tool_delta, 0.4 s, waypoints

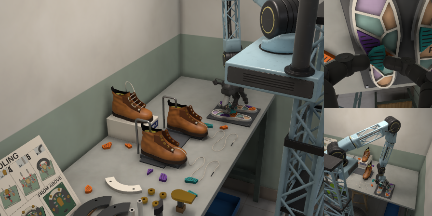R 323 893 1721, 3 100 4, 61 -5 79, 20, tips 0 -25 158, 30 113 166, 0 18 160, -30 113 166. Camera 945, -1 45 89, 100 3 0

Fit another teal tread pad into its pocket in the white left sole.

R520523508500500494485t500503499i500499500m500497498r500500500
